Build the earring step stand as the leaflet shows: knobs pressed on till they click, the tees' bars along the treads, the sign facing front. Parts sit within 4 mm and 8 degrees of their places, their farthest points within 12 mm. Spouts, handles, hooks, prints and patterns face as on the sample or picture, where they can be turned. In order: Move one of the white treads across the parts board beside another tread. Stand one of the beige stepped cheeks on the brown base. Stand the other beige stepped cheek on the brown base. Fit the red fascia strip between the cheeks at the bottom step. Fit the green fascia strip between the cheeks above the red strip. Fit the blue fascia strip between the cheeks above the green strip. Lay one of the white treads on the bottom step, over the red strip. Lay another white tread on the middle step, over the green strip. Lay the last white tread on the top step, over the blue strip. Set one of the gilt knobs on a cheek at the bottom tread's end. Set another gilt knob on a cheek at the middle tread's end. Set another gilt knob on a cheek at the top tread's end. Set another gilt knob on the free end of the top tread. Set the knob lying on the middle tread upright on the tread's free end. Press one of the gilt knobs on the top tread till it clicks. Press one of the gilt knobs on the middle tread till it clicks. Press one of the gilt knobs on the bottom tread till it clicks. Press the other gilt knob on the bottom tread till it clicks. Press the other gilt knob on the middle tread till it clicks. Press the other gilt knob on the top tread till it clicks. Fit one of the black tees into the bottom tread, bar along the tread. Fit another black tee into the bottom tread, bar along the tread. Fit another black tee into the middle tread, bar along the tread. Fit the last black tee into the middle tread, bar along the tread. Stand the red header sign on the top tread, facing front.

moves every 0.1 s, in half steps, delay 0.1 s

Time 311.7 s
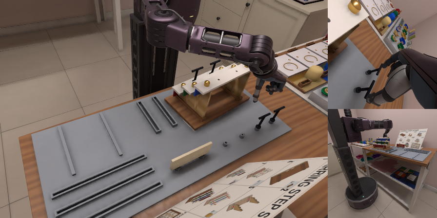C546 R591614383513598483586498551043t513502604i513577605m505537563r491534555l482532550e507572403

R516562482
R505548495
R500530502
R500514502
hold
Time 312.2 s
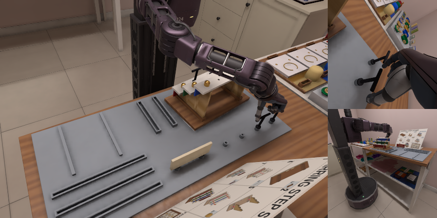C546 R595627377514597481587498550043t513502604i513577605m505537563r491534555l482532550e514580405

hold
hold
R500500506498502500500t500504500i500495500
R498500507
R498498507t500504500i500495500
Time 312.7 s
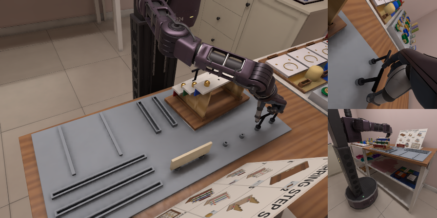C546 R595628378513597480587498549039t513503605i513574605m505537563r491534555l482532550e514580405

Rt500504500i500495500
Ri500495500
Rt500504500i500495500
Rt500502500i500497500m500500499
Rt500508500i500491500m500500497r500500498l500501499
Rt500514499i501486498l501500498
Rt500515499i501486498m500500497r500500497l501500498
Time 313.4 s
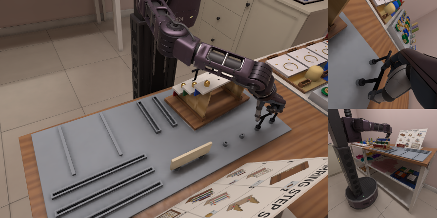C546 R595628378513597480587498549033t513507605i513568605m505537562r491534555l482533549e513579405

R500496502t501517498i502484497m500500497l501500498
R500490502r500500498l501500498
R500484502i501485498m500500497r500500498l500500498
R500478502r500500498l500500498
R500466502
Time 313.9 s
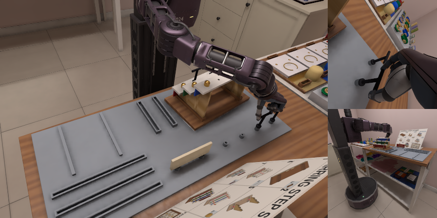C546 R595626378513597480587498549032t513508605i513567605m505537557r491534552l483533546e513579405

R499452504m500500498r500501498l500501498
R492428508500498500500
R483406513500496500500e478448493
R470398520500496500500m500501498r500501498l500501499e459440494
R457402527500496500500e447444493
